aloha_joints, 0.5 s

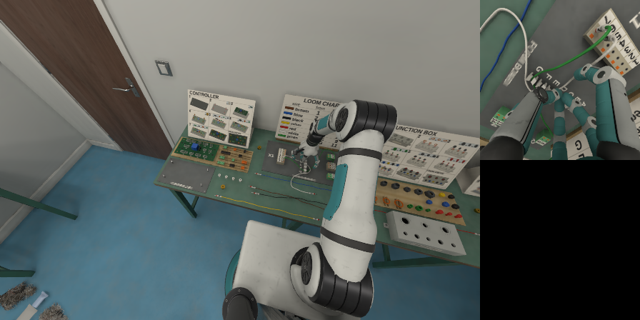R joints 1 55 87 0 38 11, 654 -10 915, 0 0 -100, 98 -20 0, 2, tips 0 -8 146, 47 -16 147, 7 7 147, -7 8 148, -73 -24 148. Torso joints 827. Base. Camera 12 205 1760, 53 14 -83, 25 -97 0
[0.018, 0.966, 1.512, 0.004, 0.664, 0.185, 0.01, 0.000, -0.008, 0.146, 0.047, -0.016, 0.147, 0.007, 0.007, 0.147, -0.007, 0.008, 0.148, -0.073, -0.024, 0.148, 0.827, 0.000, 0.000, 0.000]

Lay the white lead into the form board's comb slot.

[0.018, 1.019, 1.495, 0.005, 0.625, 0.091, 0.00, 0.000, -0.008, 0.146, 0.047, -0.015, 0.147, 0.005, 0.007, 0.147, -0.005, 0.007, 0.147, -0.078, -0.025, 0.148, 0.827, 0.000, 0.000, 0.000]
